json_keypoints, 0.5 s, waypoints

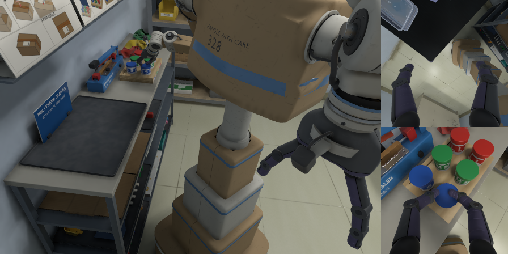R -46 -711 97, -8 -66 -75, -99 15 -3, 18, tips 0 -19 148, 0 16 147. L 348 399 418, 0 0 -100, 0 -100 0, 126, tips 0 75 146, 0 -74 147. Base. Camera 638 462 722, -53 -58 -62, -77 63 6
{"right": {"points": [-36.3, -631.6, 187.3, -27.0, -713.5, 98.0, -64.8, -707.8, 97.0], "thumb": [0.0, -18.7, 147.6], "index": [0.0, 16.1, 146.8]}, "left": {"points": [348.8, 399.7, 538.0, 348.5, 326.4, 418.1, 348.5, 472.5, 417.8], "thumb": [0.0, 74.5, 146.0], "index": [0.0, -74.0, 146.6]}, "base": [0.0, 0.0, 0.000]}

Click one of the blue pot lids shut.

{"right": {"points": [-38.2, -631.9, 202.3, -30.4, -713.0, 112.4, -65.8, -707.6, 111.6], "thumb": [0.0, -16.3, 146.2], "index": [0.0, 15.4, 146.5]}, "left": {"points": [348.3, 397.3, 538.6, 348.2, 324.2, 418.6, 348.2, 470.3, 418.5]}, "base": [0.2, 0.2, 0.001]}
